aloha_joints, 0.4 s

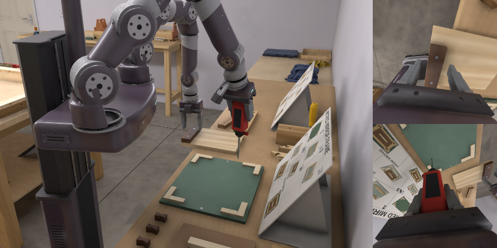R joints -30 39 -11 121 -127 -14 101, 430 78 267, 21 35 -91, -86 50 0, 46. L joints 57 39 43 97 -73 -3 -89, 239 440 59, 6 -1 -100, 96 -26 6, 66. Torso joints 880. Base. Camera 361 -927 659, -10 91 -39, 99 11 0
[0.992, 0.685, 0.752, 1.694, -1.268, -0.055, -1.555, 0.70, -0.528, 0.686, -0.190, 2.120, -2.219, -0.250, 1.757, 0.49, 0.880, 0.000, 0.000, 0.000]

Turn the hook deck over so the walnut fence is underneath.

[1.392, 0.741, 0.722, 1.724, -1.537, -0.479, -1.696, 0.70, -0.528, 0.685, -0.191, 2.120, -2.224, -0.250, 1.763, 0.38, 0.880, 0.000, 0.000, 0.000]
